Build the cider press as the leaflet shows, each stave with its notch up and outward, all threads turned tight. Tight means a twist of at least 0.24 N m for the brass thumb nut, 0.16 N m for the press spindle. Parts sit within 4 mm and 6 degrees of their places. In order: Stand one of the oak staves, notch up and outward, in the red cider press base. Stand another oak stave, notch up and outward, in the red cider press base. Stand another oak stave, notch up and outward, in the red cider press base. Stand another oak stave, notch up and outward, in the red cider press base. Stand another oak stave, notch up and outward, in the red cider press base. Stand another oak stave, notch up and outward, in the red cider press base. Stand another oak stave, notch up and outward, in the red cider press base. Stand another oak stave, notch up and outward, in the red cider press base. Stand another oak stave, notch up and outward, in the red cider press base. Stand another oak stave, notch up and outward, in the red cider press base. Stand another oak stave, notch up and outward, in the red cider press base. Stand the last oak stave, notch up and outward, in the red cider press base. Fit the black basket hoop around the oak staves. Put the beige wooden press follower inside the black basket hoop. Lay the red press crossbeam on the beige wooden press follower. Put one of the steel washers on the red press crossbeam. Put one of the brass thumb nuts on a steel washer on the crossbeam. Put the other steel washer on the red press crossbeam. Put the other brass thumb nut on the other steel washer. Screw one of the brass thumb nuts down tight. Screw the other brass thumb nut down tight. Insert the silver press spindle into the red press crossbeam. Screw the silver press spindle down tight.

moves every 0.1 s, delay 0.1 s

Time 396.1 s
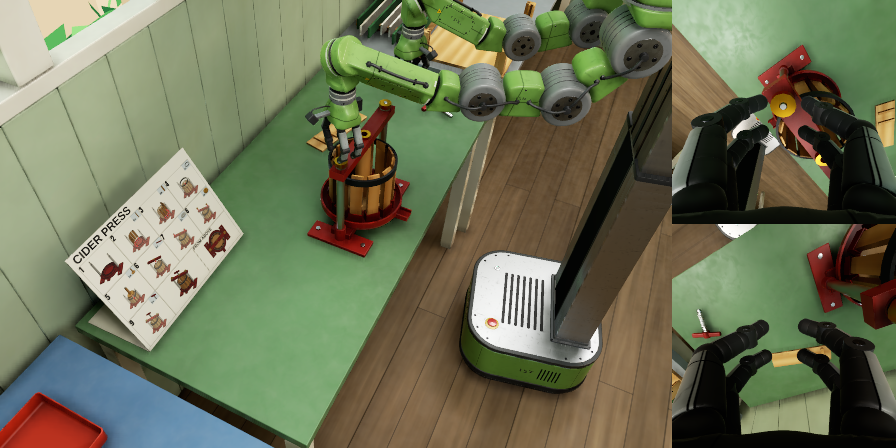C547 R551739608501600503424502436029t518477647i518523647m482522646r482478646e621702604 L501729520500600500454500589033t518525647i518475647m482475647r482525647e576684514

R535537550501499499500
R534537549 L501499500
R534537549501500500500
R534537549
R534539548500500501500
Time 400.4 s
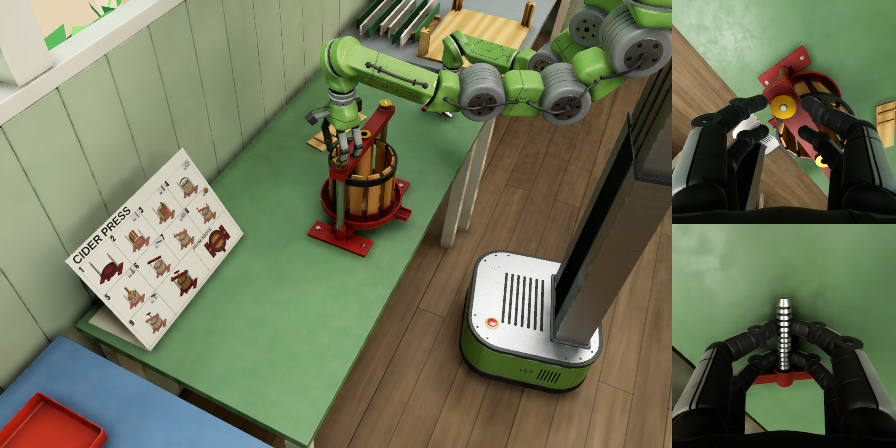C547 R591807669496600504424499435008t518489646i518513646m482512645r482488646e653730619 L501730520500600500454500589033t518525647i518475647m482475647r482525647e576684514

R497475490505500504500 L521499521500499500500t500497499i500505499m500504499r500495499
R494464478509500508500 L532499534500498500500t500489497i500516495m500516495r500484495
R491461464514500512500 L540499543500498500500t500505502i500493502m500493502r500508502
R487464452519500516500e522504481 L545499547500498500500e533503519
R484467445521500518500e548503476 L546499548500497500500m500490503r500511503e534496518
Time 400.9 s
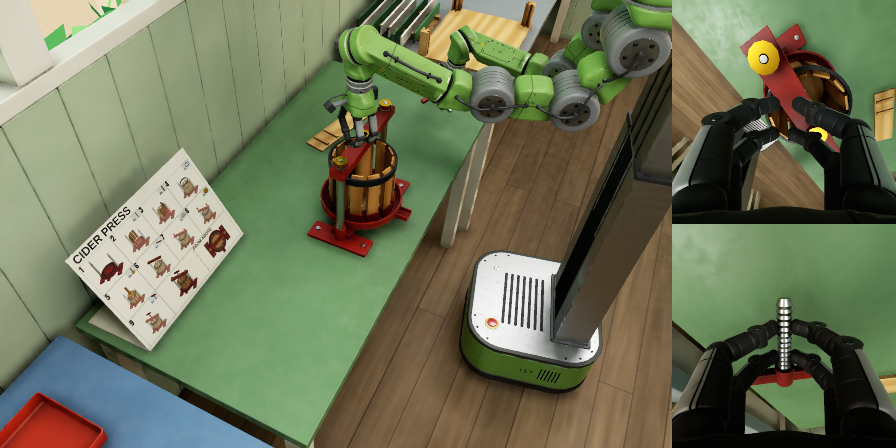C547 R588793660486598517424500435008t518489646i518513646m482512645r482488645e663732609 L513730534500600500452500588010t519515644i518488643m482488643r482511643e586690520

R484468443522499520500e547500488 L545500549500497499500e532495517
R484469444522499520500e536498503 L544500550500497499500i500498501e528499516
R482470445522499520500 L544500551e526500515
R481470445522499520500 L544500550500498499500e525500515
R482470444522500519500 L544500550500497499500e523500515
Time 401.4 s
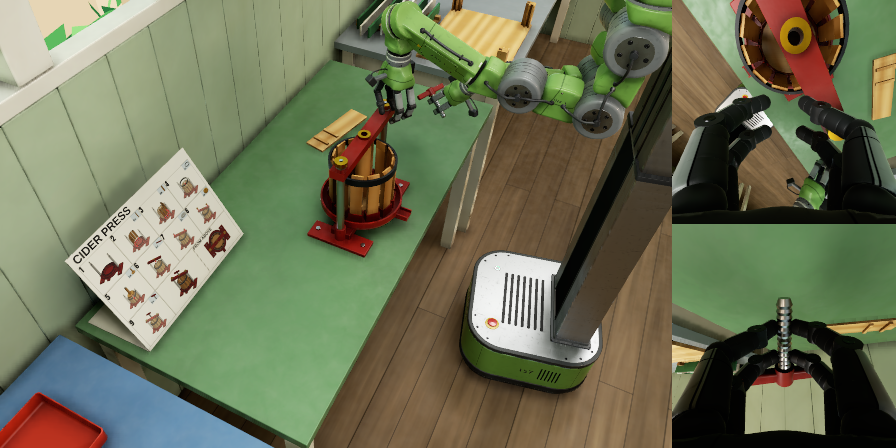C547 R578775632456573553424501435008t518489646i518513646m482512645r482488645e683732605 L537729561499600500448500585028t519522646i518478647m482479646r482522646e604689529

R482470445522500519500 L544500548501497499500
R481470445522499520500 L542500545501498500500e518499515
R482470445521499519500e480500490 L535500537501498500500e513499513
R483470447521500518500e463498470 L526499526
R485475456518501515500 L515499515501499499500
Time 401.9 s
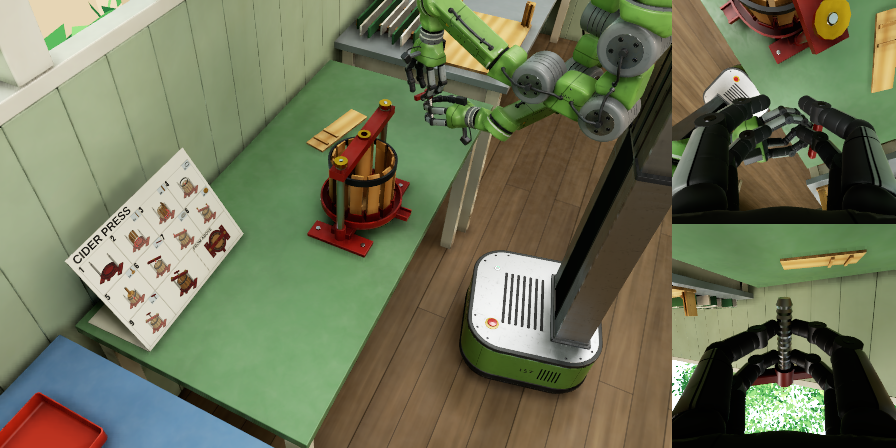C547 R568758603437527573425500434008t518489646i518513646m482512645r482488645e669734603 L559730585499600499444500583028t519522646i518478647m482479646r482522646e614689536

R489482469513500511500 L506500506
R494490483507500506500
R498495494 L501499500500500500500
hold
hold
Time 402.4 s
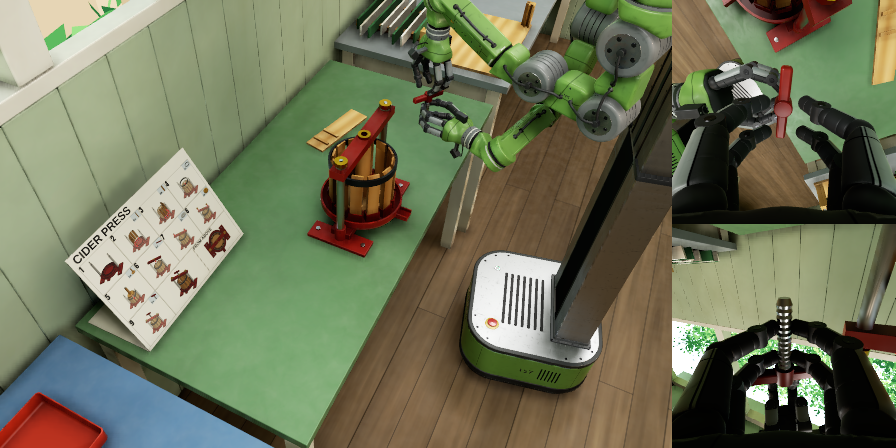C547 R563750588435500576424500435008t518489646i518513646m482512645r482488645e658732592 L562730589500600500443500582028t519522646i518478647m482479646r482522646e615689538

hold
hold
R501499499
L500500499
L500500499
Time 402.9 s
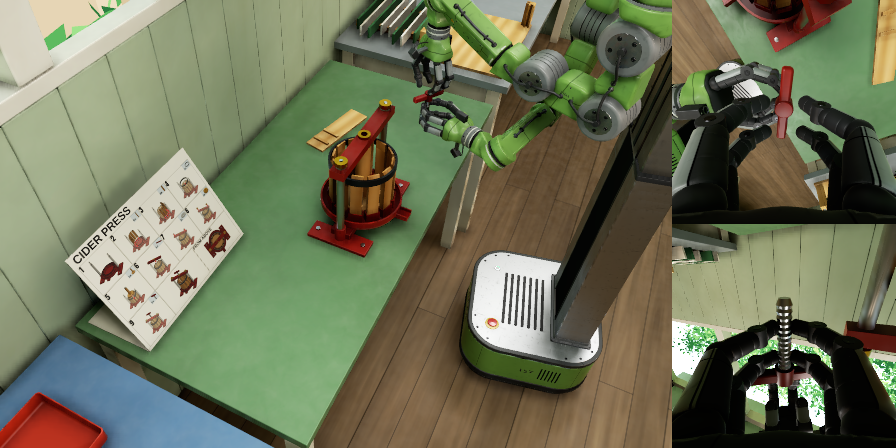C547 R563750589435501576424500435008t518489646i518513646m482512645r482488645e658732592 L562730590500600500443500582028t519522646i518478647m482479646r482522646e615689538

hold
hold
L502503500500501500500
L502508499499503501500
L502513499499504501500
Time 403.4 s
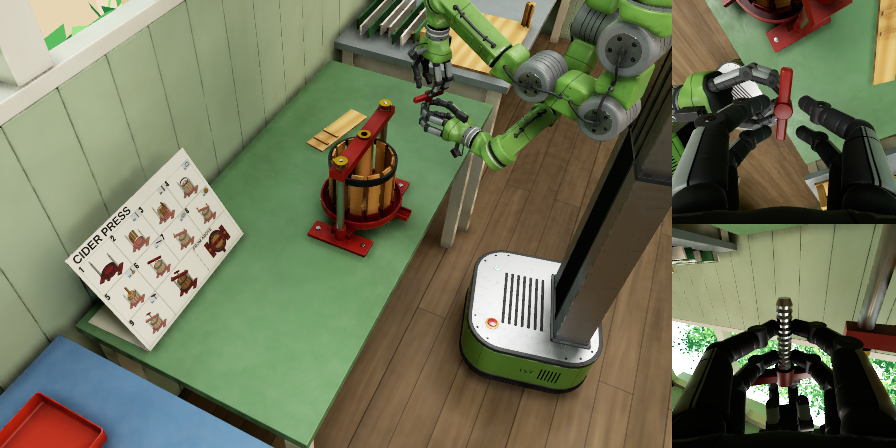C547 R563750589435501576424500435008t518489646i518513646m482512645r482488645e658732592 L562731589500600500444500583028t519522646i518478647m482479646r482522646e615690538

L502515500499504501500t500498500i500503500m500502500r500498500
L501512500t500495500i500505500m500504500r500496500
L501508500i500505500
R501499500 L501503500t500496500i500505500m500504500r500496500
L502501500t500496500i500505499m500504500r500496500
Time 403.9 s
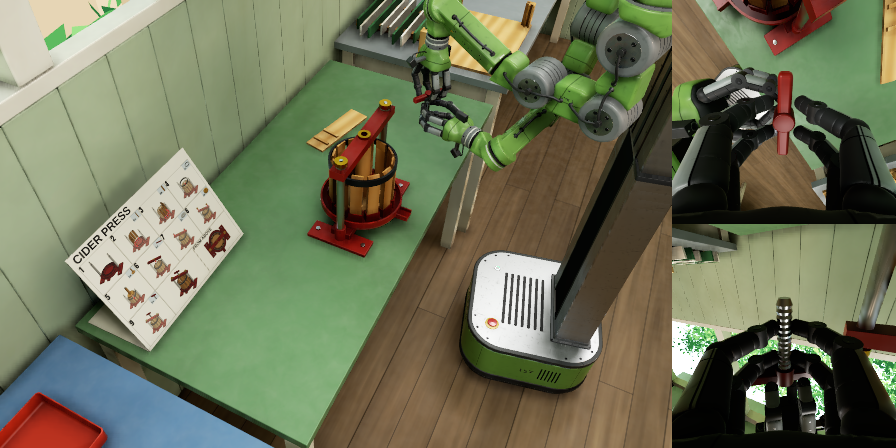C547 R563750589435501576424500435008t518489646i518513646m482512645r482488645e658732592 L562737589498600498448501585019t519517646i518482647m482482646r482519646e616694538

Lt500496500i500505499m500504500r500496500
Lt500496500i500505500m500504500r500496500
Lt499500500i500504500m500504500r500496500
Lt500501500i500499500m500504500r500496500
Lt500498499i500502499m500501499r500499499
Rt500523488i500465480m500467481r500532481 Lt500485494i500519491m500518492r500482492
Rt500508497i500487495m500487495r500512495 Lt500474487i500535480m500533480r500467480
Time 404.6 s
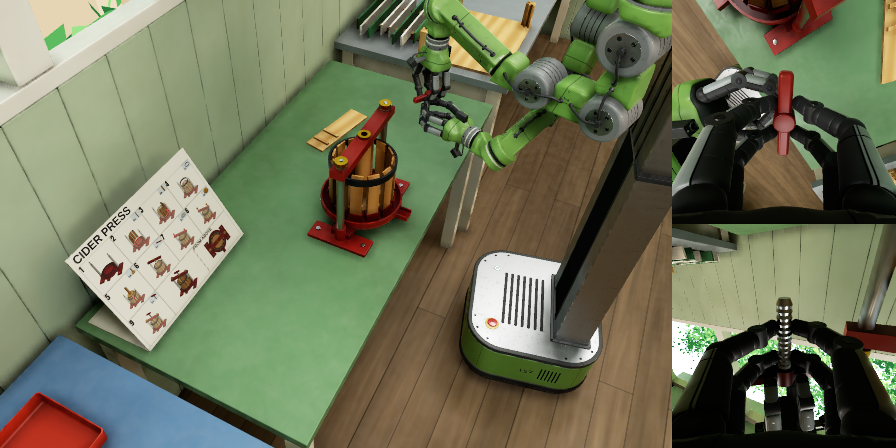C547 R563750589435501576424500435008t518489645i518513646m482512645r482488645e658732592 L562737589498600498447501585013t518515647i518486647m482486647r482514647e616694538

R501498500t500499500i500500501m500500501r500500501 L501498500t500468480i500543469m500542470r500458470
Rt500499500i500501500m500501500r500499500
Rt500499499i500502499m500501499r500499499 Lr500459471
Rt500499499i500502499m500502499r500499499 Lt500470482i500542470r500460472
Rt500495500i500505500m500505500r500495500
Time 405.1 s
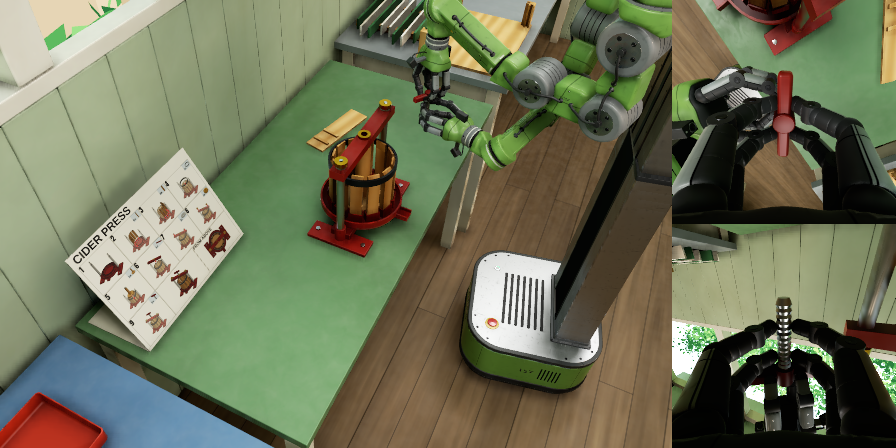C547 R563749589435500576424500435014t518486646i518516646m482515646r482485646e658732592 L562737589498600498447501585007t518512645i518489646m482488645r482512645e616694538

Rt500491500i500507500m500509500r500491500
Rm500507501r500493501
Rt500496500i500504500
R503500497t500499501
R507499493
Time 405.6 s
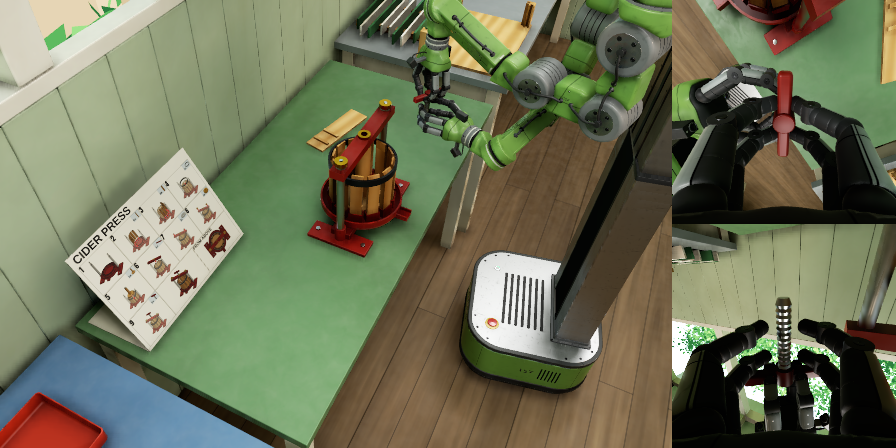C547 R563749589435501576424500435029t518477646i518523646m482523647r482477646e658732592 L562737589498600498447501585007t518512646i518489646m482489645r482512645e616694538

R513499486
R519499479
R519499478 L499495497
R515499483 L495488494500498500500
R509500490 L489477489500496500500
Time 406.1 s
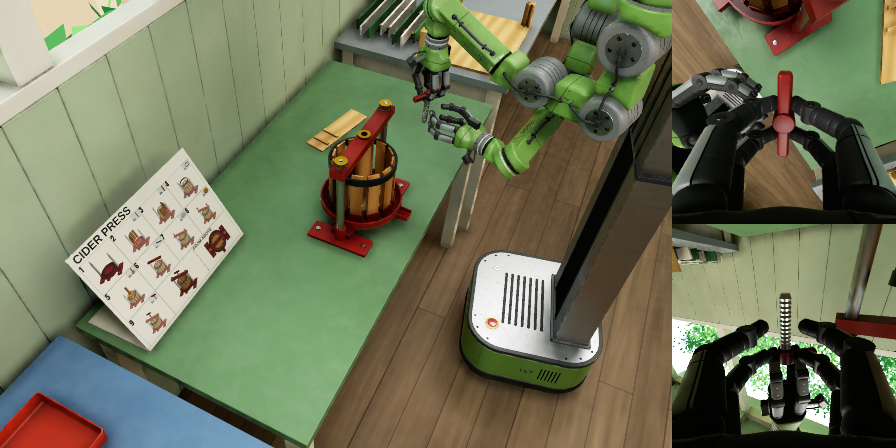C547 R570749580435501576424500435030t518477647i518523646m482523647r482477647e659732590 L562736589499600498447501585007t518512646i518489646m482489645r482512645e616693538

R504500496 L480465482500493500500
L473460476500491500500
L468462472500489500500
L464467468500487500500
L461472465500486500500
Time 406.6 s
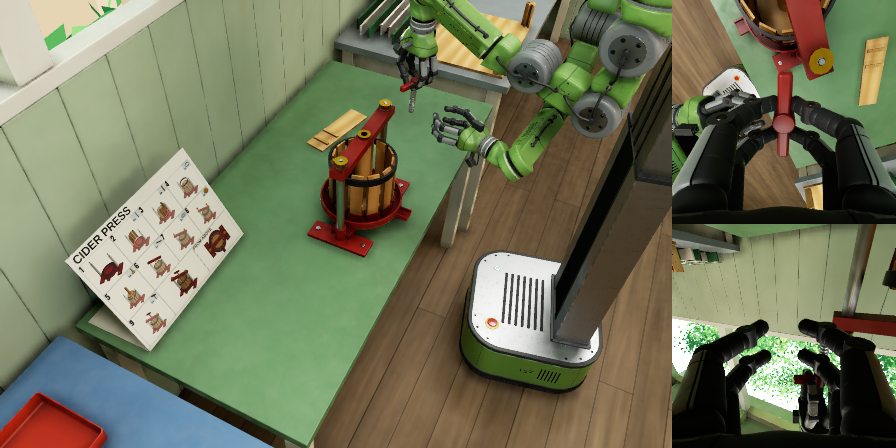C547 R572749578435501576424500435030t518477647i518523646m482523647r482477647e659732589 L548718577499600499434500575007t518512646i518489646m482489645r482512645e609682536

L459477463500486500500
L457481462500485500500
L459489464500486500500
L464499467500487501500
L472506474500490501500
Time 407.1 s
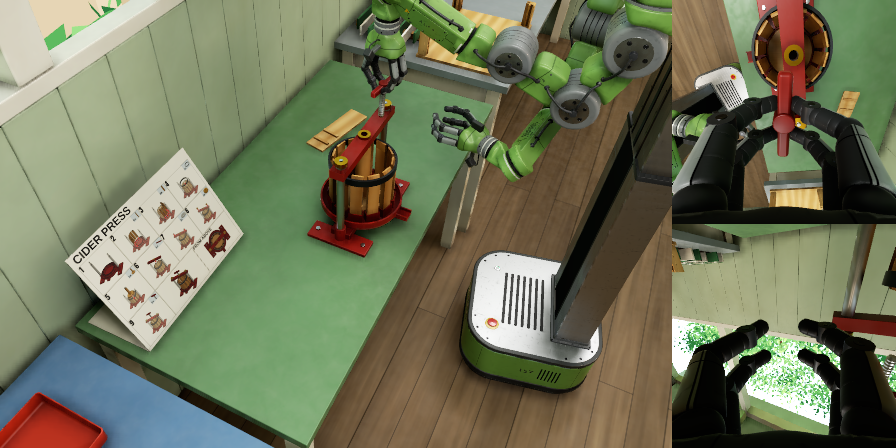C547 R572749578435501576424500435030t518477647i518523646m482523647r482477647e659732589 L525710557501600499417501555007t518512646i518489646m482489645r482512645e594671531

L481508482500493501500
L489507489500495501500
L494505494500497501500
L498502498
hold
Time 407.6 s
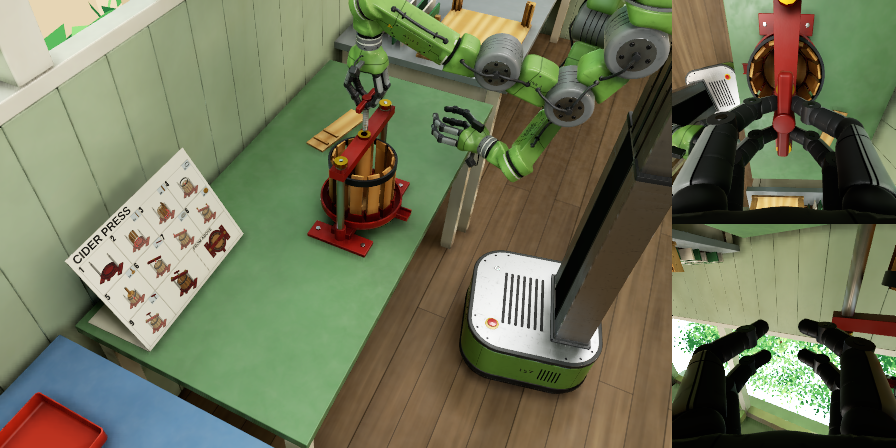C547 R572749578435501576424500435030t518477647i518523646m482523647r482477647e659732589 L516714549501600499411501546007t518512646i518489646m482489645r482512645e587674528

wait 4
L502498501
L503498502i500542469m500540472r500460473
hold
hold
hold
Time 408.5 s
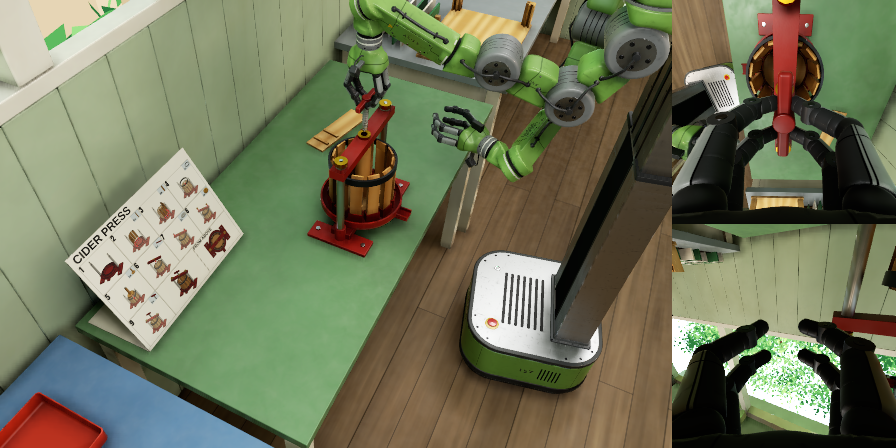C547 R572749578435501576424500435030t518477647i518523646m482523647r482477647e659732589 L516714550500600499411500546007t518512646i518489646m482488645r482512645e587674528

L501500500
L501501500500499499500
L501503500
L501504499499499500500
L501505499
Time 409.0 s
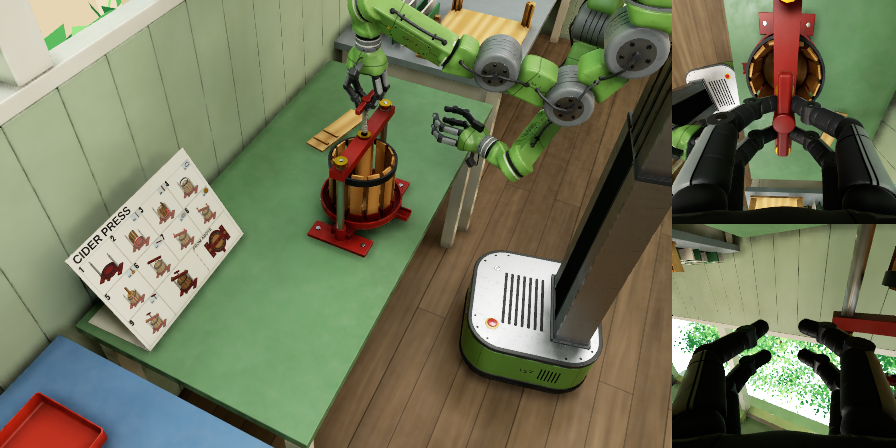C547 R572749578435501576424500435030t518477647i518523646m482523647r482477647e659732589 L516715550501600499411502545007t518512646i518489646m482488645r482512645e586674528

L501504501
L501503501500500500500
L502502500
hold
hold
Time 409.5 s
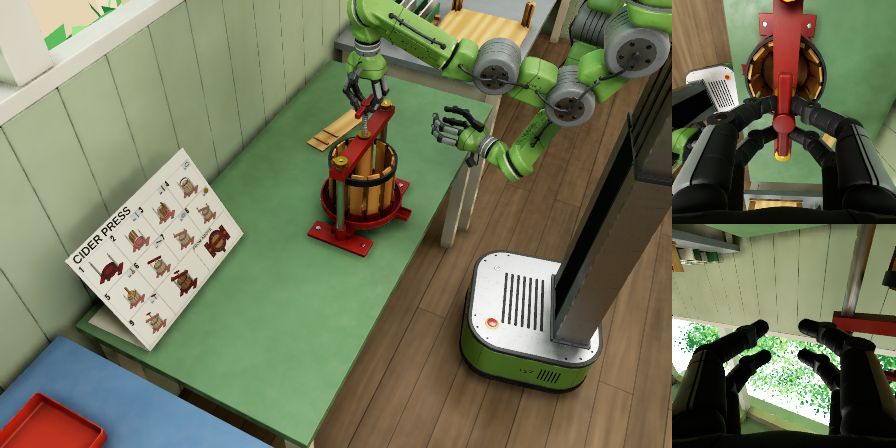C547 R572749578435501576424500435030t518477647i518523646m482523647r482477647e659732589 L516718549501600499411502545007t518512646i518489646m482488645r482512645e586676528

hold
L501501501
L501503501500502500500
L502502501500515500500
L502500500500529500500
L501500500500540500500
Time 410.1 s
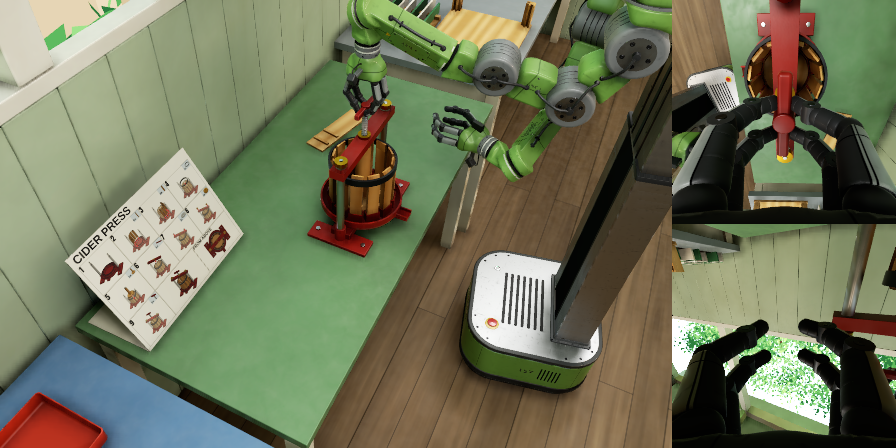C547 R572749578435501576424500435030t518477647i518523646m482523647r482477647e659732589 L516719550501600499415502553007t518512646i518489646m482488645r482512645e586677528

L502500500500545500500
L502500500500547500500
L501500500500547500500e503496500
L502500500500548500500e502501500
L502501500500547500500t500477487i500535478m500532481r500469482
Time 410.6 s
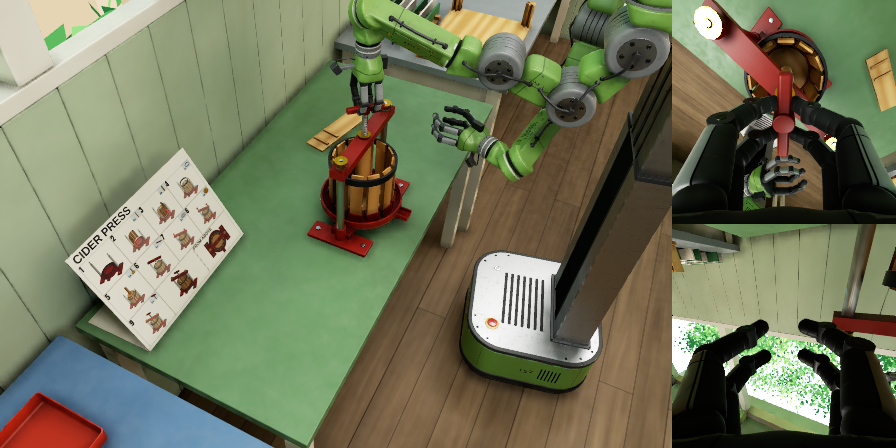C547 R572749578435501576424500435030t518477647i518523646m482523647r482477647e659732589 L516719550500600498480502598007t518512646i518489646m482488645r482512645e588673527

R501499500e500499500 L501501500500543500500t500492496i500513494m500512495r500488495e501503500
L502501500500536500500t500501500i500500501m500500501r500500501
L502500500500521500500t500501500i500499500m500499500r500501500
L501498500t500501500i500499500m500498500r500501500
L502492501500501500500t500502500i500499499m500498499r500501499
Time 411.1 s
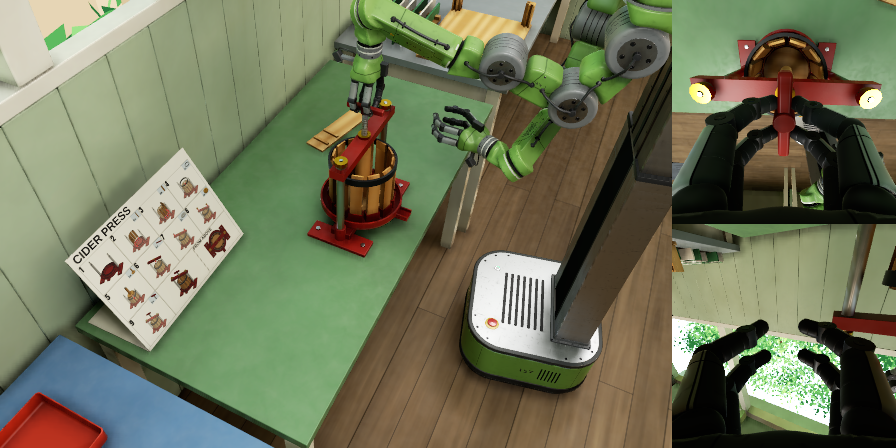C547 R572749578435500576424500435030t518477647i518523646m482523647r482477647e659732589 L516719549499600499547502588011t518514646i518487647m482487646r482514646e589673527

L504485501t500506500i500494500m500494500r500504500
L513482504t500509500i500490499m500492500r500509499
L522484507501500499500i500491500m500492501r500508501
L524489508i500495500
L520493507
